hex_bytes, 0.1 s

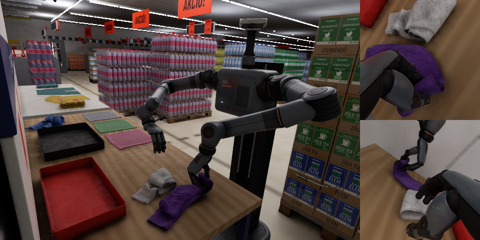R -84 435 933, 16 94 -30, 44 -34 -83, 50, tips 17 13 123, 27 80 125, 6 80 125, -16 80 121. L 115 480 744, 41 91 10, 88 -42 21, 8, tips 17 -31 124, 24 -55 125, 6 -55 125, -13 -49 121. Base. Camera 537, 1 29 96, 100 -4 0

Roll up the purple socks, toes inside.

8008008008008008007968008008008008008008008008008008008008007F77F17458037F3FFF8008008008007F080D800800800800800800800800800
